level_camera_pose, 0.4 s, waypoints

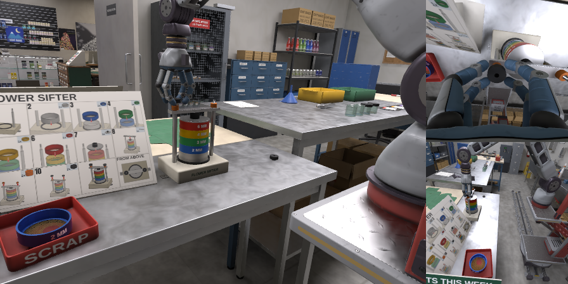R -108 129 848, 0 100 0, 72 0 69, 27, tips 18 -21 147, 18 21 147, -18 21 147, -18 -22 147. Base. Camera 382, 2 29 96, 100 -6 0
R473532462500600500572500569027t500500500i500500500m500500500r500500500 B500500500

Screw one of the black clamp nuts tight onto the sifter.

R473532462500600500482500598027
